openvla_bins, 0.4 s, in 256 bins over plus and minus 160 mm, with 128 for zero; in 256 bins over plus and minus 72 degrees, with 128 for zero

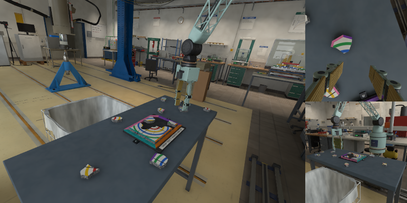R 182 19 887, -10 93 36, 39 37 -85, 73. Camera 1258, 9 -92 -37

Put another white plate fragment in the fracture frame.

153 120 180 127 143 134 106
